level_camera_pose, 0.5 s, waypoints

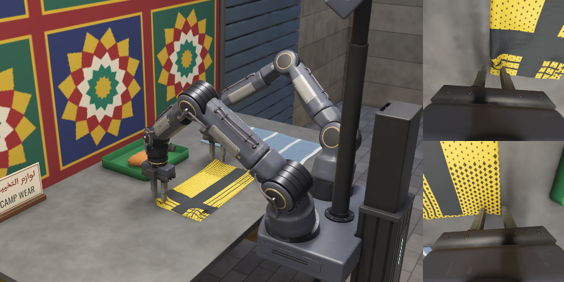R 30 882 1917, 0 100 0, -84 0 55, 36. L -174 883 1604, 0 100 0, 84 -1 -55, 30. Base. Camera 1714, 0 39 92, 100 -1 0
R507721729500600500416500555036 L456721651500600500584499445030 B500500500

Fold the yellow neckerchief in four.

R506707727501600500411500546036 L461707650501600500588499453036
